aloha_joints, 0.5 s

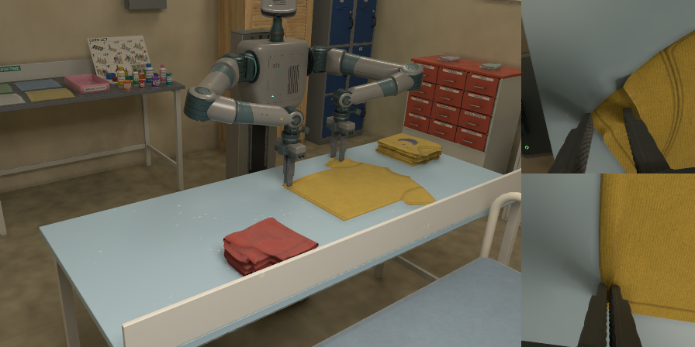R joints 83 51 -100 125 77 -80 -16, 477 -244 14, 0 0 -100, 100 2 0, 4. L joints 87 30 -108 137 -106 79 19, 381 107 19, 0 0 -100, 100 1 0, 40. Torso joints 664. Base. Camera 1806 -1352 779, -74 55 -39, 58 81 3
[1.521, 0.529, -1.877, 2.399, -1.854, 1.383, 0.340, 0.31, 1.449, 0.898, -1.742, 2.189, 1.347, -1.402, -0.271, 0.04, 0.664, 0.000, 0.000, 0.000]

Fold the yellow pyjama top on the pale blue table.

[1.520, 0.519, -1.871, 2.401, -1.849, 1.388, 0.359, 0.31, 1.445, 0.898, -1.745, 2.185, 1.343, -1.398, -0.273, 0.04, 0.664, 0.000, 0.000, 0.000]
